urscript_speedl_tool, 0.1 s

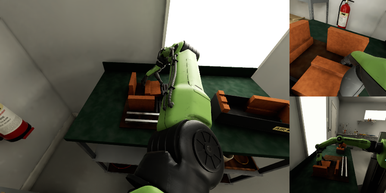R 52 487 590, 10 93 -36, -99 12 3, 96, tips 15 -17 120, 21 109 123, 4 111 123, -12 113 118. Base. Head -60 45. Camera 522, 0 70 71, 100 0 0

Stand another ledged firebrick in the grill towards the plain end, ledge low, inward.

speedl(in_tool([0.000, 0.000, 0.000, 0.00, 0.00, 0.00]), a=5)
rq_move(4)
set_thumb([0.000, 0.018, 0.010])
set_index([0.000, 0.011, -0.006])
set_middle([0.000, -0.019, 0.006])
set_ring([0.000, -0.020, 0.011])
set_base([0.000, 0.000, 0.00])
set_head([0.00, 0.00])
